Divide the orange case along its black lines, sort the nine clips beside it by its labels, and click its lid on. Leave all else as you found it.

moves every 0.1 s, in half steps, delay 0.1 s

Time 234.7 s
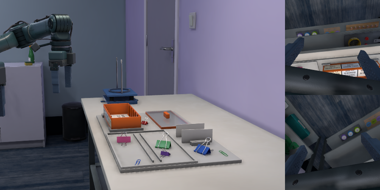C511 R412549455499600500513500599110e377506390 L431548560500600500512500599110e382504616

hold
B503499501
B510496503
B521493506
B531489509
B540486512
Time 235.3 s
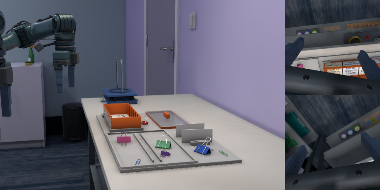C511 R418549453500600500512500599110e382506388 L436548559500600500511500599110e385504615

B547484514
B554482516
B558480517
B561479518
B561480518
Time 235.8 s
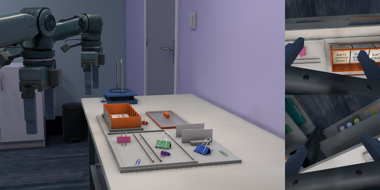C511 R452549445499600500505500600110e422506377 L463548552500600500504500600110e410504604

B561480518
B558480518
B553482516
B547484514
B540486512
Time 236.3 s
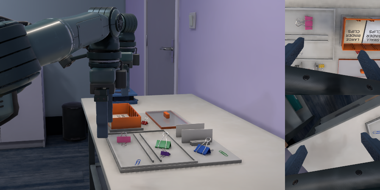C511 R483550440499600500499500600110e454506372 L488548548500600500498500600110e429504597

B532489510
B522493507
B512496503
hold
hold
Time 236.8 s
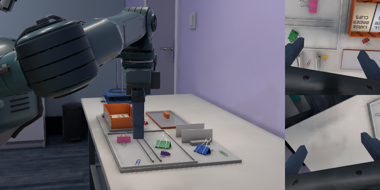C511 R497550439499600500496500600110e473506369 L499548546499600500496500600110e441504594

hold
hold
hold
hold
L519508499500498500460
L539516496500494500460
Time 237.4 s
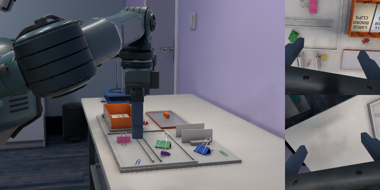C511 R497549439499600500496500600110e473506369 L499548546500600500495500600110e442504593

L561526492500490500460
L577532490500488500460
L586536489502488499460
L588538487502486499460e560498450
L586536489500486497460
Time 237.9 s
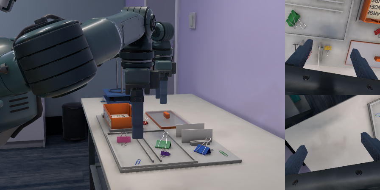C511 R497549439499600500496500600110e473506369 L516556544499600500487500599073e454505586

L582532489500488497460
L566526491500490500467
L545518494499494498500
L523510498500498497500
L507502500
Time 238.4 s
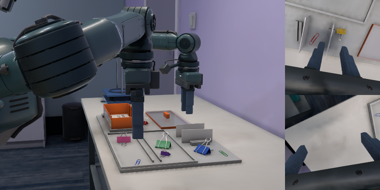C511 R497550439499600500496500600110e473506369 L535564541499600500476500597028e467507573

hold
hold
hold
L503522498
L505542496500502500500
L505544496
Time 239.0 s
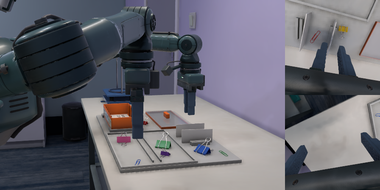C511 R497549439499600500496500600110e473506369 L537567541500600500476500597022e468510572

L503538498
L502534499
L500530500e500504500
L500518500
hold
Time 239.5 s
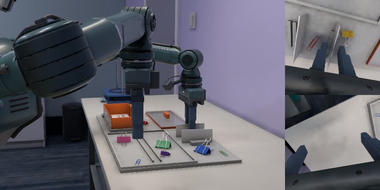C511 R497549439499600500496500600110e473506369 L537577540500600500477500597022e469512572

hold
L500500500500500500478
hold
hold
hold
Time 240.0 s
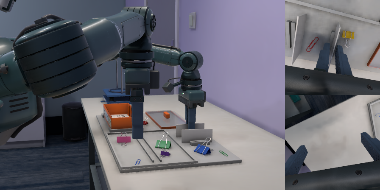C511 R497549439499600500496500600110e473506369 L537577540500600500477500597004e469512572

hold
hold
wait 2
L500478500
L498454501
L497438502
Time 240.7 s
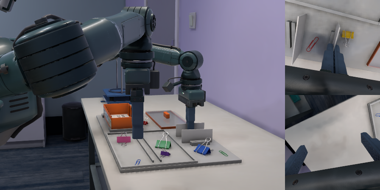C511 R497550439499600500496500600110e473506369 L537576540500600500477500597001e469512572

L492434506
L480448517
L465466531
L446486548
L429496562e430496567
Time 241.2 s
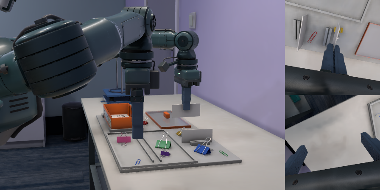C511 R497550439499600500496500600110e473506369 L531560545500600500477500597001e461506580

L422502570
L421502568
L421502568
L422500570498500501500
L421500571
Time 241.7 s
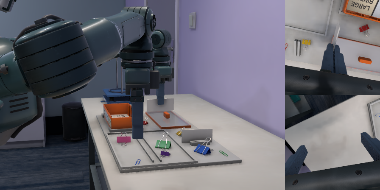C511 R497549439499600500496500600110e473506369 L512561563501600500477500597001e443509594

L419502569
L421502568
L424502569
L422502570
L424502566
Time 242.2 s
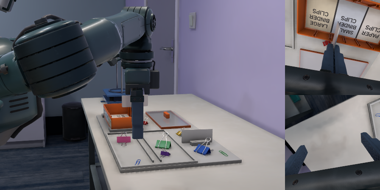C511 R497549439499600500496500600110e473506369 L488561584501600500477500597001e414522604

L442508550
L463512535
L480508517
hold
hold
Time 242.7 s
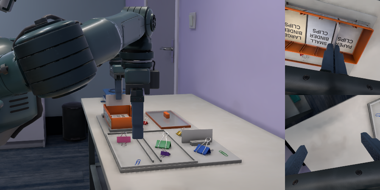C511 R497549439499600500496500600110e473506369 L476562595501600500477500597001e404528605

hold
L504508502501500502500
L505514504
L505518504
L503520500
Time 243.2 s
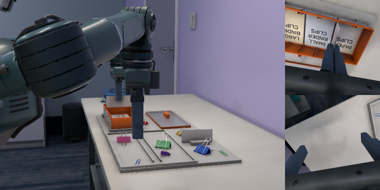C511 R497549439499600500496500600110e473506369 L477565595500600501477499597001e404528605

L500520500
L500520500
L500516500
hold
hold
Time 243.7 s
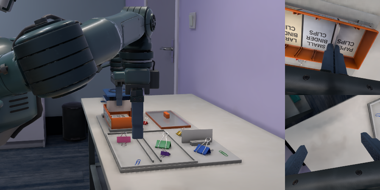C511 R497549439499600500496500600110e473506369 L477568595500600501477499597001e404528605

hold
L500516500
L500528500
L500534500
L500536500
L500536500
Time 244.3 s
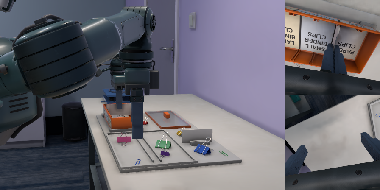C511 R497549439499600500496500600110e473506369 L477574595500600501477499597001e403529605

L500532500
L500524500
hold
hold
L500514500498500501515
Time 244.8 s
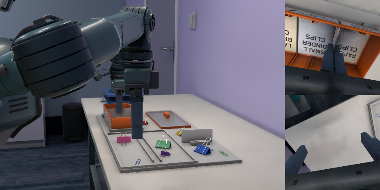C511 R497549439500600500496500600110e473506369 L477576595500600501477499597001e403528605

L500504500
L501492502
hold
L500498500
hold
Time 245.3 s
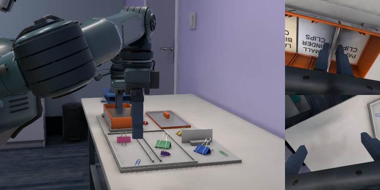C511 R497549439499600500496500600110e473506369 L477576595499600500477500597015e403529605

hold
L500478500
L502456499
L508446491500502500500
L515448484500502500506
L529464469500502500500
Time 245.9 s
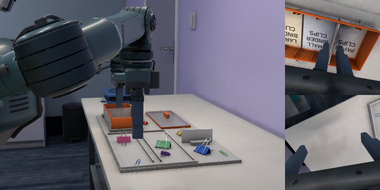C511 R497549439499600500496500600110e473506369 L478567594500600500478500598016e406526605

L542480452
Re500500500 L555494437500502500500e562460494
L564500428500504500500
L567500426
L566504424500502500500
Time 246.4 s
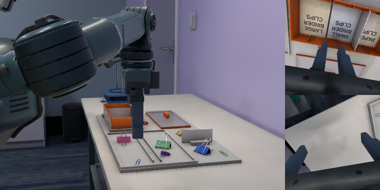C511 R497549439499600500496500600110e473506369 L492563578499600501480499598021e424516602

L567502423500504500500
L566502424
L567502426499504498500
L567502426499504498500
L567502423e577478446
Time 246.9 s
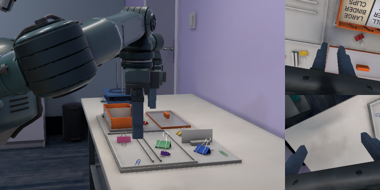C511 R497549439499600500496500600110e473506369 L509563559499600500483499599021e443509594

L567502423500504500500e576482439
L567502426e571488435
L567502426500502497500
L565500427500504497500
L562500429
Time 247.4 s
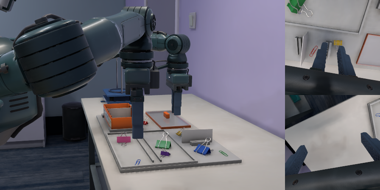C511 R497549439499600500496500600110e473506369 L527564537499600501485499599021e464506576

L550502443
L534502462499502498500
L517500483
hold
hold
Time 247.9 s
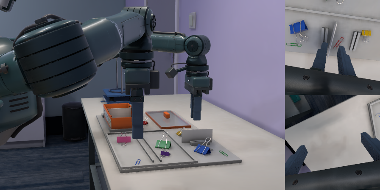C511 R497549439499600500496500600110e473506369 L539564524499600500488500599021e474507562

hold
hold
L506520501
L507540500500502500500e507510492
L507544500e506516495
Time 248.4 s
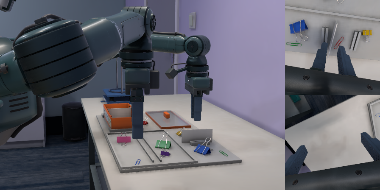C511 R497549439499600500496500600110e473506369 L539566524500600500488500599021e474508562

L504536499e506518498
L500534500e504514499
L500530500
L500518500
hold
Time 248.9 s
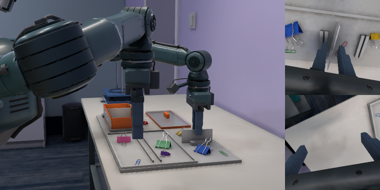C511 R497550439499600500496500600110e473506369 L540576524499600500489500599021e476512561

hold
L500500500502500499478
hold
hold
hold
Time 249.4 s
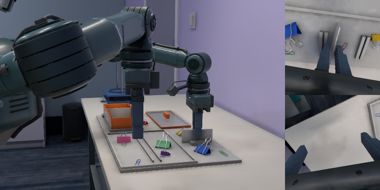C511 R497549439499600500496500600110e473506369 L540577524500600501488499599003e476512561

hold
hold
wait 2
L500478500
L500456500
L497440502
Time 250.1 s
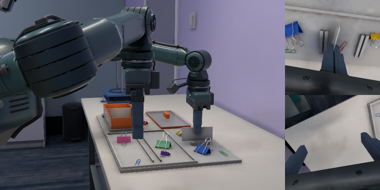C511 R497549439499600500496500600110e473506369 L540573524500600501489499599001e475510561

L492436506498498501500
L481448514498496501500
L469464528
L449484545501498502500e459482555
L434496559501496502500e443488572
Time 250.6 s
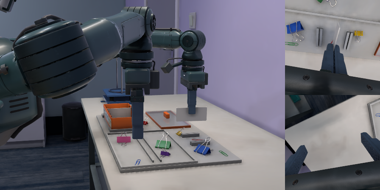C511 R497549439499600500496500600110e473506369 L535561529500600500487500599001e471506566

L425500567500496500500e434496579
L424502569498496501500
L423502567498496501500
L423502567501496502500
L421500568501496502500
